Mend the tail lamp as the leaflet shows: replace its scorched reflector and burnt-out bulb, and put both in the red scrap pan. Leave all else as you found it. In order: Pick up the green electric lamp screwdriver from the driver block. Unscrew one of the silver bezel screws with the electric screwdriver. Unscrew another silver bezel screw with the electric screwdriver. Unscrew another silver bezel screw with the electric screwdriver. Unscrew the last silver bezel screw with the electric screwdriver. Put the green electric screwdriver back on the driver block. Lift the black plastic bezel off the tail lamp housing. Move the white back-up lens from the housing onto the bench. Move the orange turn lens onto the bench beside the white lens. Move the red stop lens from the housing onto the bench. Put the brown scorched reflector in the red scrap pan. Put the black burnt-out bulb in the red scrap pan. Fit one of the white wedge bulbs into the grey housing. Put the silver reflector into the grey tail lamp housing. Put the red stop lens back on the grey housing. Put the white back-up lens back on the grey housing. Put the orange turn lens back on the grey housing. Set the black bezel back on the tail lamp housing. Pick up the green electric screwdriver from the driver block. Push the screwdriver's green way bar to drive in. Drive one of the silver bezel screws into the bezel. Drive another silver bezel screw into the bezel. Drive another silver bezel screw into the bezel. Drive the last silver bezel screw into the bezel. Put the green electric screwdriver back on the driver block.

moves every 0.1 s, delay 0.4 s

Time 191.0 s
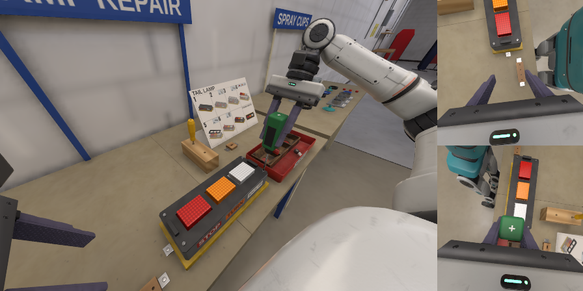C538 R538565339472593475432499573042e608535313 L447578270522595521568500427084e382509201

hold
hold
hold
hold
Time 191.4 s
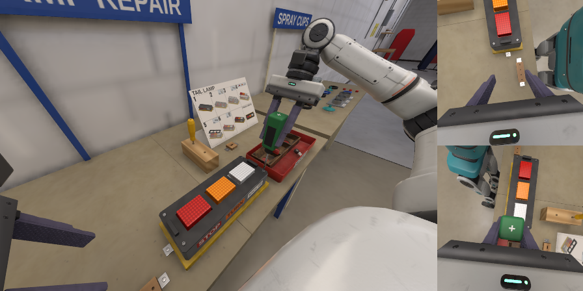C538 R538565339472593475432499573042e608535313 L447578270522595521568500427084e382509201

hold
hold
hold
hold
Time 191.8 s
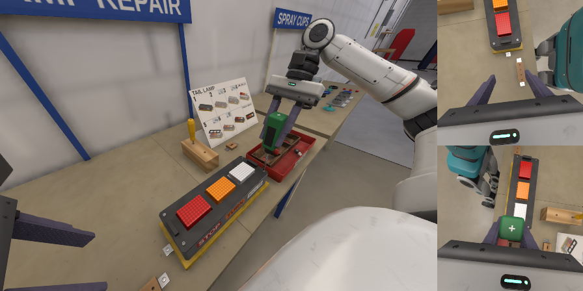C538 R538565339472593475432500573042e608535313 L447578270522595521568500427084e382509201

hold
hold
hold
hold
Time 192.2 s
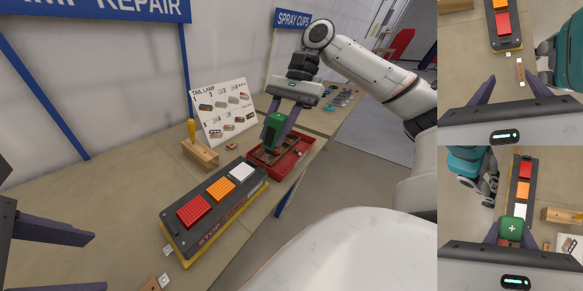C538 R538566339472593475432500573042e608535312 L447578270522595521568500427084e382509201

hold
hold
hold
hold
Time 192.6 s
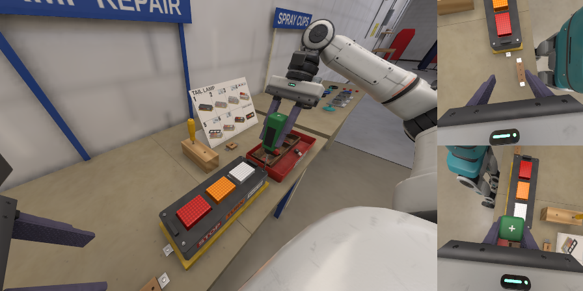C538 R538566339472593475432500573042e608535312 L447577270522595521568500427084e382509201

hold
hold
hold
hold
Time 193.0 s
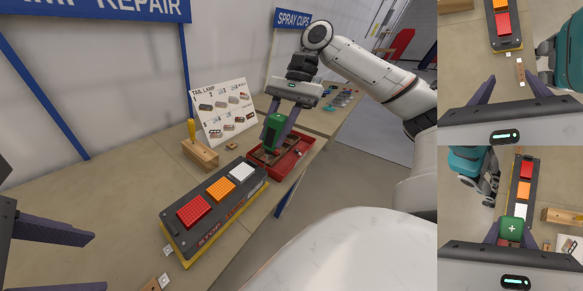C538 R538566339473593474430500572042e608535312 L447577270522595521568500427084e382509201

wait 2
R500504501499501500500
R500499500499500500500
R500495500
R500490499500500500500
R500482499
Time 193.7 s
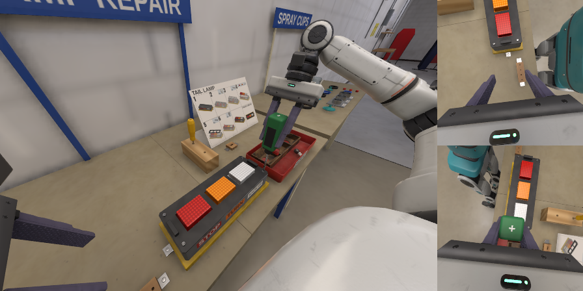C538 R538566339473593474431500572042e608535312 L447577270522595521568500427084e382509201

R498477501
R489484512e486485511
R480492523
R473498530500501500500
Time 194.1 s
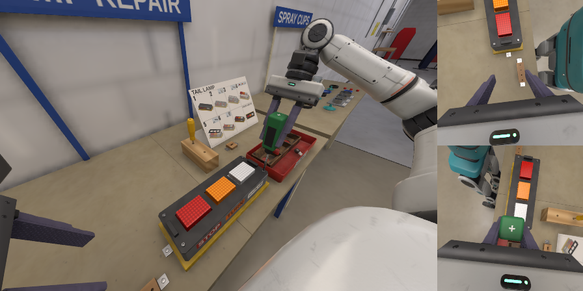C538 R538565338473592473430500572042e608535312 L447577269522596520568500427084e382509200

R470504532
R474506528501501500500
R481506521
R490503511501501500500
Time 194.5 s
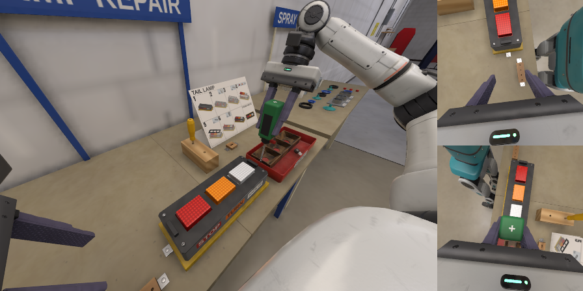C538 R534558342473592473430500572042e601529317 L447577270522595520568500427084e382509200

hold
hold
hold
hold
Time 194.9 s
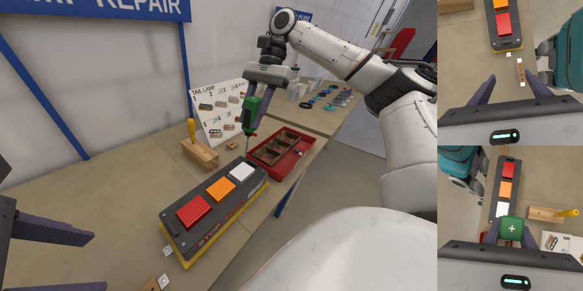C538 R522560356473592473431501572042e590526324 L447577270522595520568500427084e382509200

hold
hold
R500505500
R500511500
R500512500
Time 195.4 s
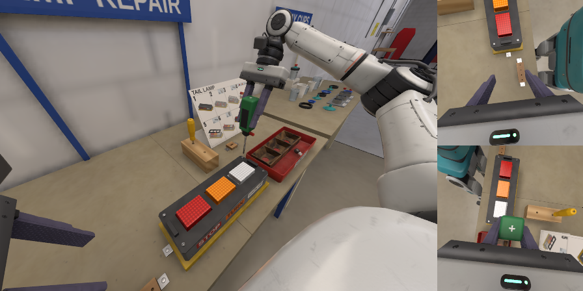C538 R521560356473593474432500573042e590526325 L447577270522595520568500427084e382509200

R500510500
R500511500
R501513500
R501514501
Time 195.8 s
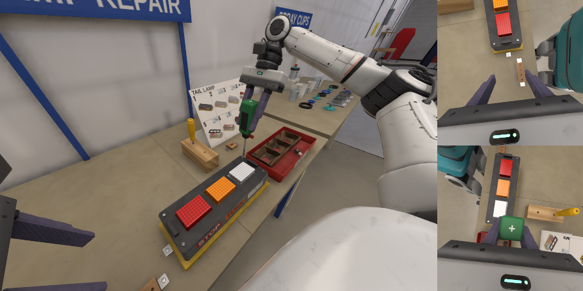C538 R521564356473593474432500573042e590527325 L447577270522595520568500427084e382509200

hold
hold
hold
hold
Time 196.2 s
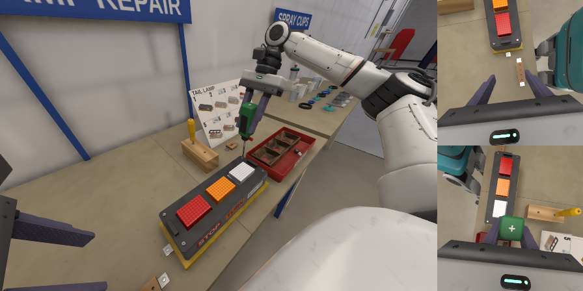C538 R521565357472593475431499573042e591528325 L447577270522595521568500427084e382509201

hold
hold
hold
hold
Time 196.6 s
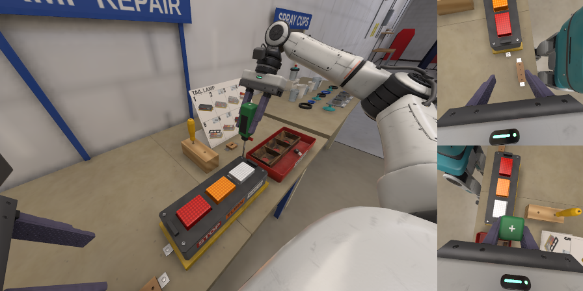C538 R521565357472593475431499573042e591528325 L447578270522595521568500427084e382509201

hold
hold
hold
hold
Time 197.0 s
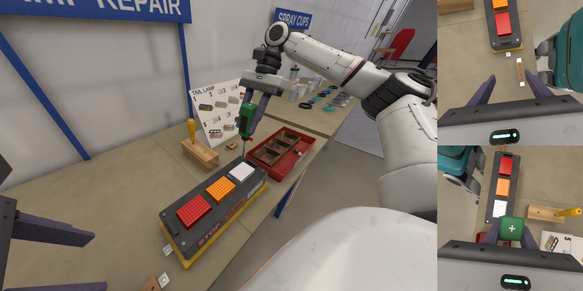C538 R521565357472593475431499573042e591528325 L447577270522595521568500427084e382509201

hold
hold
hold
hold
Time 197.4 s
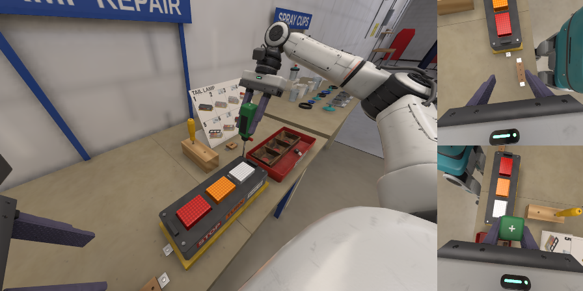C538 R521566357472593474431500573042e591528325 L447577270522595521568500427084e382509201

hold
hold
hold
hold
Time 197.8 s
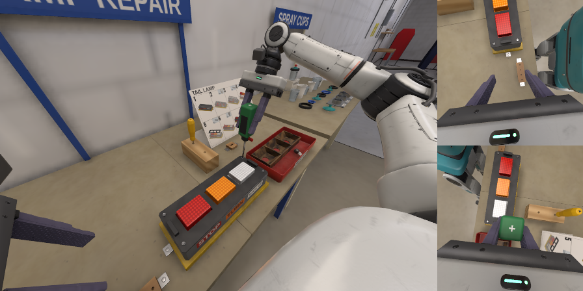C538 R521566357472593474431500573042e591528325 L447577270522595521568500427084e382509201

hold
hold
hold
hold
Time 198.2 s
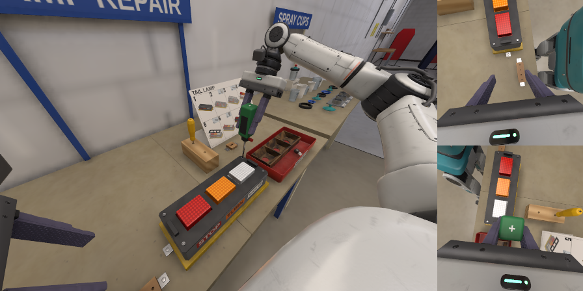C538 R521566357472593474431499573042e591528325 L447577270522595521568500427084e382509201

hold
hold
hold
R501504501499501500500
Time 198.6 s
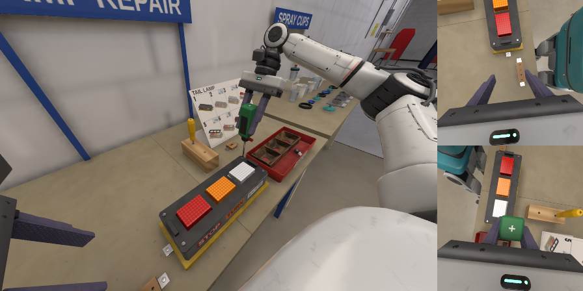C538 R521566357473593474430500572042e591528325 L447577270522595521568500427084e382509201

R500499501499500500500e500496499
R500495500
R500490500
R500482499
R499474499501501500500
R495483501501506499500
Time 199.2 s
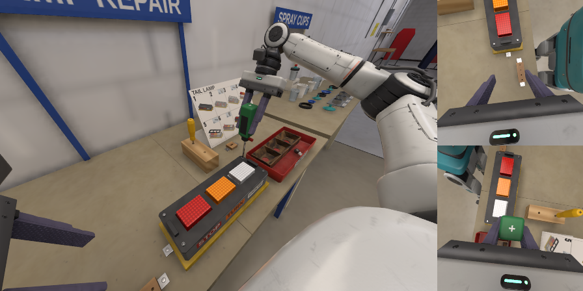C538 R521566356473592473430500571042e591527324 L447577270522595520568500427084e382509200

R491492505500512500500
R487496506499516500500
R484498506500518500500
R483500506500518500500
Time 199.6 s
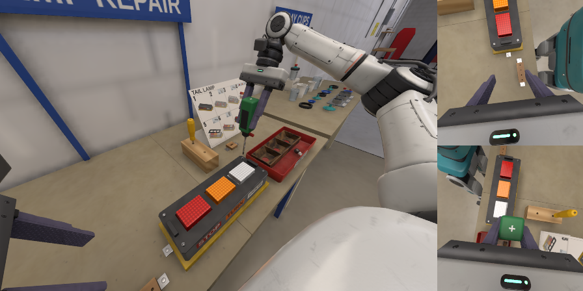C538 R521560356472592474431500572042e590525325 L447577270522595521568500427084e382509200

R483501507500518500500
R483501507500519501500e500496499
R484501506500519501500
R484501506500518500500
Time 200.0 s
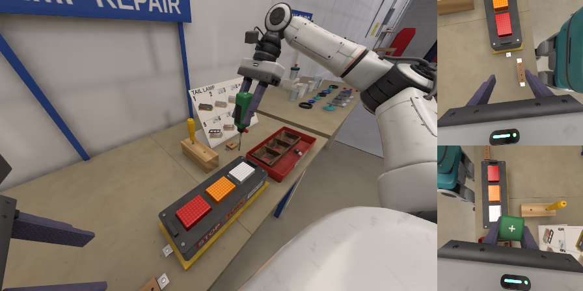C538 R516558359468593480449500586042e589524325 L447577270522595520568500427084e382509200

R484502507500518500500
R484502507500518500500
R485502507500519500500
R485502507500519500500
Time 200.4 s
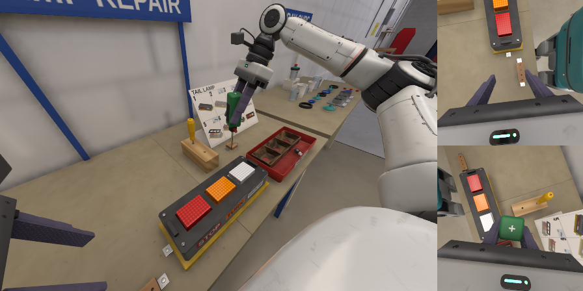C538 R508558362463592490475500597042e589523325 L447577270522595520568500427084e382509200

R484502506500518500500
R485503506500518500500
R485503507500518500500e491492502
R485502507500519501500
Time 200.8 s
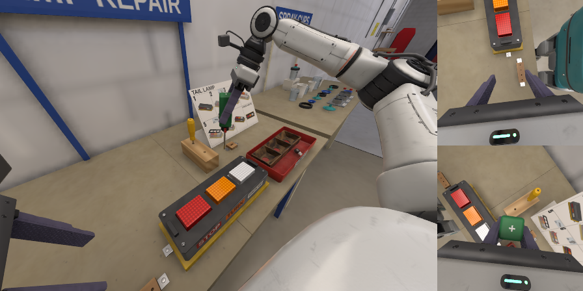C538 R502559364462593499499500600042e586522326 L447577270522595520568500427084e382509200

R485502506501519501500
R486503506500518500500
R486503506500518500500
R486503506500518500500
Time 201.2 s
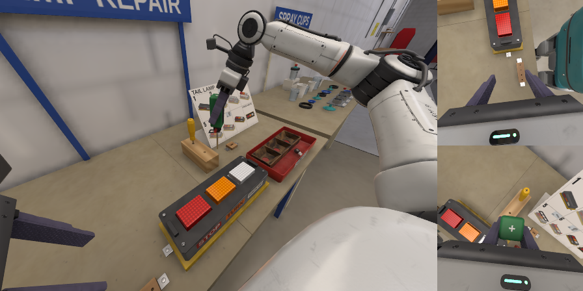C538 R494562368464593511531500595042e583520327 L447577270522595520568500427084e382509200

R487502506500517500500
R490501505500514500500
R492502503500511500500e490493500
hold
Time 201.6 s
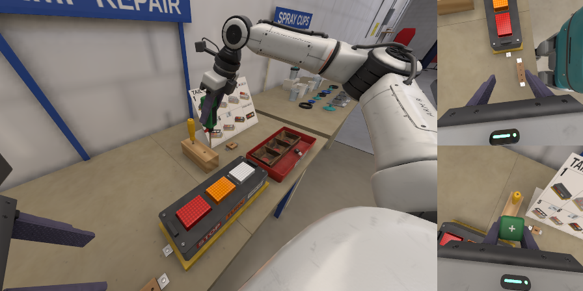C538 R488563371469593521556500583042e577518328 L447577270522595520568500427084e382509200

hold
hold
hold
hold
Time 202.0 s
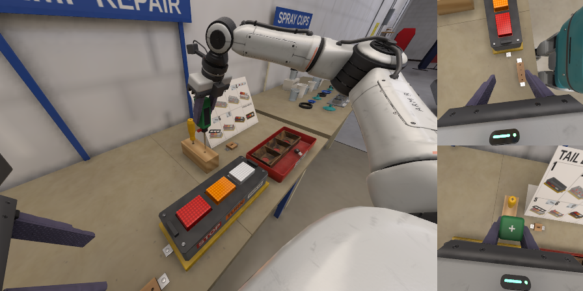C538 R483565373474593528573500568042e570515330 L447577270522595520568500427084e382509200

R500499500500501500500
R500499500
R500499500500500500500
hold
hold
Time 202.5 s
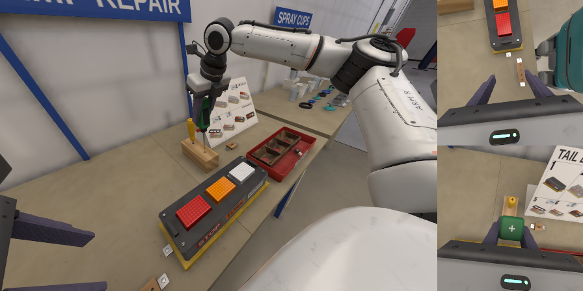C538 R483565373474593528574500568042e570514329 L447577270522595520568500427084e382509200

R500505499
R500511499
R500514499
R500513500
R500508500
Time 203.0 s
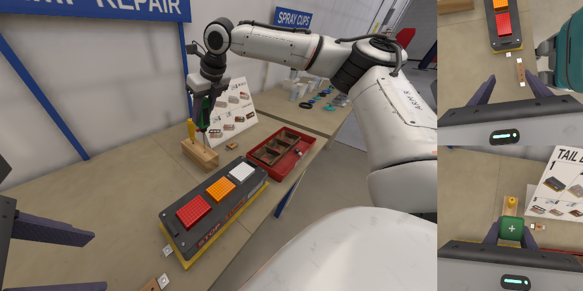C538 R483565373474593528574500567042e570514330 L447577270522595520568500427084e382509200

hold
hold
hold
hold
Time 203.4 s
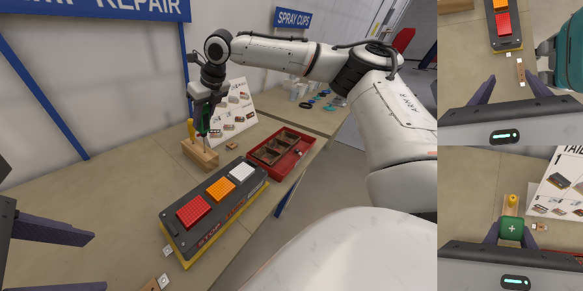C538 R483570373474593528574500567042e571517330 L447577270522595520568500427084e382509200

R500514499
R500529499
R501532500
R501523500e501505501
R500512500
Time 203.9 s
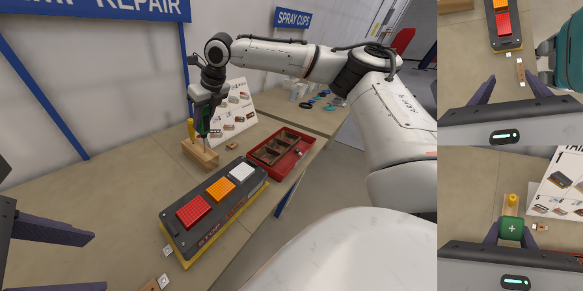C538 R483571373474593528574500567042e571517330 L447577270522595520568500427084e382509200

hold
hold
hold
hold
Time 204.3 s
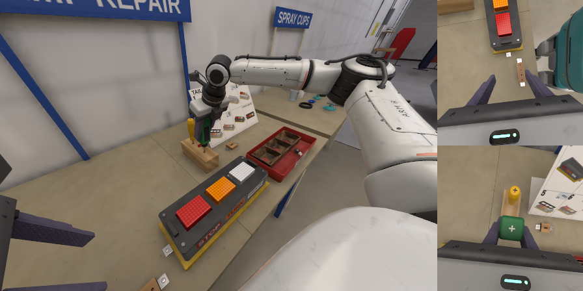C538 R483583373474592528574500567042e572521331 L447577270522595520568500427084e382509200

hold
R500498499
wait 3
R501499500500500500536
hold
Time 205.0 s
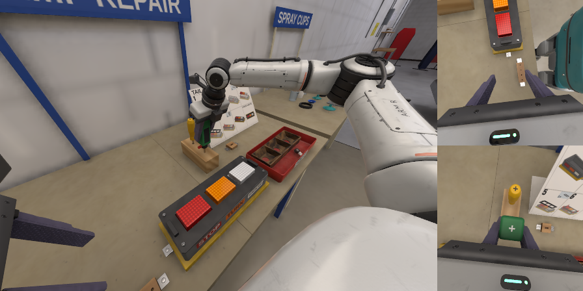C538 R483584373474593528574500567042e572521331 L447577270522595520568500427084e382509200

hold
hold
hold
hold
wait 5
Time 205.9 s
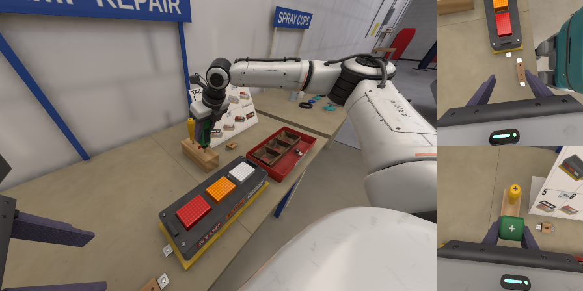C538 R483584373474592528574500567055e572521331 L447577270522595520568500427084e382509200

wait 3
R499501500
hold
R500501500
hold
hold
